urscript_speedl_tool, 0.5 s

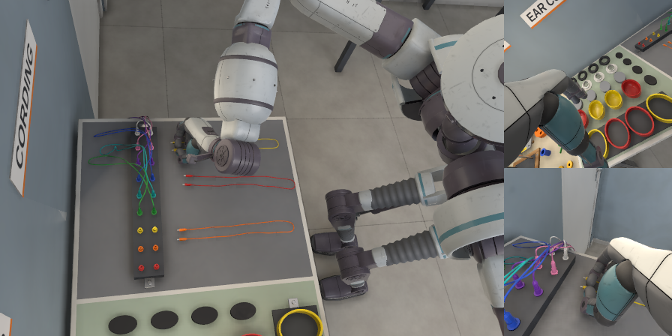R 2 1068 595, -43 91 0, -18 -8 98, 0, tips 25 46 133, 28 68 135, 9 55 90. L 377 815 -39, 0 100 0, 99 0 11, 119, tips 21 14 152, 30 -130 154, 6 -130 154. Base. Camera 1068, 17 87 46, 98 -19 0

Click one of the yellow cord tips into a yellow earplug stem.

speedl(in_tool([0.008, 0.001, -0.018, 0.00, 0.00, 0.00]), a=5) # right
rq_move(254) # right
set_thumb([0.000, 0.009, -0.003]) # right
set_index([0.002, -0.005, -0.003]) # right
set_middle([0.000, 0.000, -0.013]) # right
speedl(in_tool([0.000, 0.000, 0.000, 0.00, 0.00, 0.00]), a=5) # left
rq_move(0) # left
set_thumb([0.000, 0.000, 0.000]) # left
set_index([0.000, 0.000, 0.000]) # left
set_middle([0.000, 0.000, 0.000]) # left
set_base([0.000, 0.000, 0.000])
